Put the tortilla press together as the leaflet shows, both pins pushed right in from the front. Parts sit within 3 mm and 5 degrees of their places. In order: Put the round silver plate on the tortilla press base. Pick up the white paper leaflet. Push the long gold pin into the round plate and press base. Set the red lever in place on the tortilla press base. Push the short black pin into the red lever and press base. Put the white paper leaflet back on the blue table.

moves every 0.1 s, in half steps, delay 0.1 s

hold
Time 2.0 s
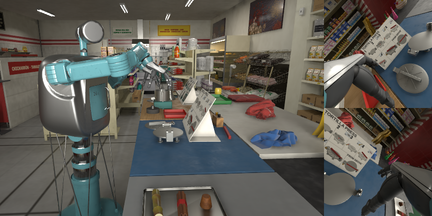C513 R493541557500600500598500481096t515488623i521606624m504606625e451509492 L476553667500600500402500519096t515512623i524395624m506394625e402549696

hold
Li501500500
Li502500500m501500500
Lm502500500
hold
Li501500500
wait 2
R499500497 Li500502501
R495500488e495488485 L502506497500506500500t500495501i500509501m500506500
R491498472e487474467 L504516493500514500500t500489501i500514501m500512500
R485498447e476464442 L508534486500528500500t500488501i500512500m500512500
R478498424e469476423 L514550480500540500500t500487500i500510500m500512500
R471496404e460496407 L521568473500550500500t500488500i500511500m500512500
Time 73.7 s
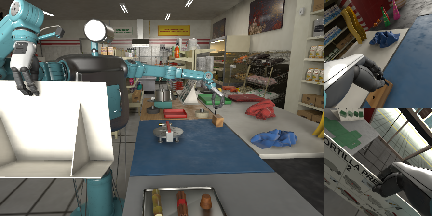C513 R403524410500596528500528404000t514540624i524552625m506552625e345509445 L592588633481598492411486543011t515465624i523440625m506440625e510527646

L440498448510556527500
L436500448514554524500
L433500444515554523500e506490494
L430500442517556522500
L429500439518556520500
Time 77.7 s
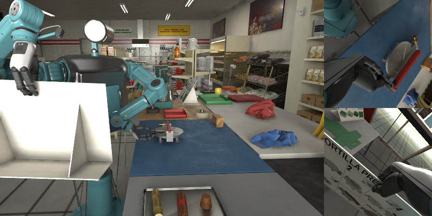C513 R403524410500596528500528404000t514540624i522552625m506552625e346509445 L483604546599501516505404471010t515465624i524441624m506440625e492543551

L517500503499504497500
L517500503
L515500502m500509496
L512500500
L507500500
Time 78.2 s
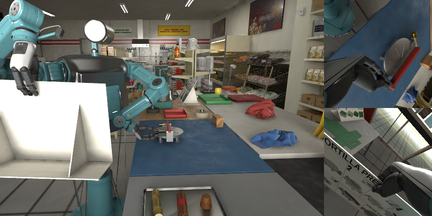C513 R403524410500596528500528404000t514540624i522552625m506552625e346509445 L487604547599499513503404472010t515465624i524441624m506440625e494542552

hold
hold
hold
L504500500
L511500502
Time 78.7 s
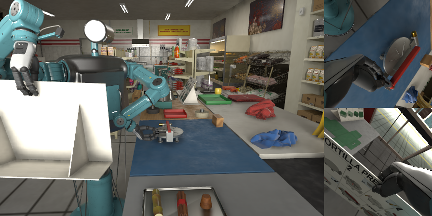C513 R403524410500596528500528404000t514540624i522552625m506552625e346509445 L488605547599500513503404471010t515465624i524441624m506440625e494542552

L520500502
L525500501
L531500502
L534498502
L530498501
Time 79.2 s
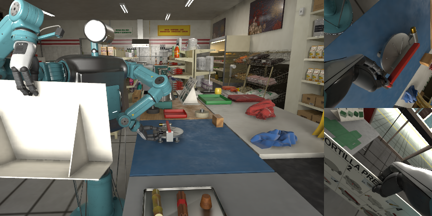C513 R403524410500596528500528404000t514540624i522552625m506552625e346509445 L494605547599499513503404471010t515465624i524441624m506440625e497540554

L522500502
L515500502
L509500501
Rt507536480m499482488 L507500500
hold
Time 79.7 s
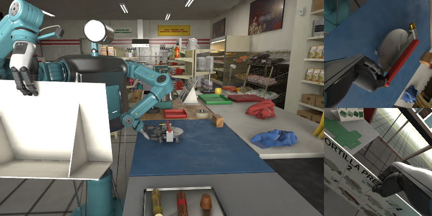C513 R403524410500596528500528404000t514540624i522552625m506552625e346509445 L498605548599500513504404471010t515465624i524441624m506440625e500538556

hold
L507500500t501493498i499504499m500504498
Lt499500500i500500501m500501500
Lt500501500i500499500m500499500
Lt500501500i500499499m500498500
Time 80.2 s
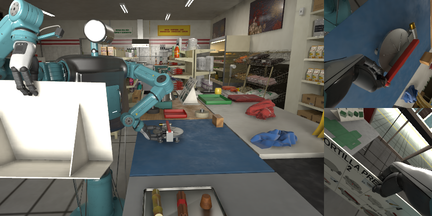C513 R403524410500596528500528404000t514540624i522551625m506552625e346509445 L498605547599500513504404471012t515467624i525440625m506439625e500538556

Lt500502500i500498499m500497500
Lt500502500i500497500m500497500
L502500501t500507500i500492501m500492501
Li499493501m501491501
Lm501491501
